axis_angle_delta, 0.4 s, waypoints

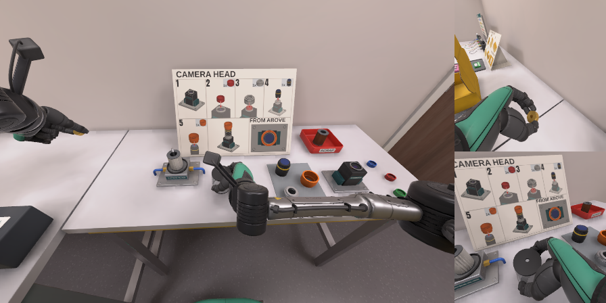R 443 4 43, 37 53 -77, 81 -58 -1, 49, tips 15 14 124, 23 77 125, 6 78 125, -10 40 60, -21 39 55. L 505 377 187, 57 -15 -81, -26 -97 0, 18, tips 15 -31 124, 24 -63 125, 6 -65 125, -10 -43 56, -22 -42 51. Base. Head -2 34. Camera 154 -2 428, 73 -2 -68, -3 -100 0

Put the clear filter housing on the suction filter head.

right position: 1.0 1.3 7.2; rotation: -0.37 -0.13 0.92 0.5; gripper: 3.5; thumb: 0.1 1.4 -0.2; index: -0.1 -0.7 -0.1; middle: 0.0 -0.9 -0.2; ring: 0.0 0.1 -0.3; little: 0.0 0.1 -0.2
left position: 0.0 0.0 0.0; gripper: 0.3; thumb: 0.0 -1.0 -0.3; index: -0.1 0.3 -0.1; middle: 0.0 0.7 -0.3; ring: 0.0 0.1 0.0; little: 0.1 0.0 0.0
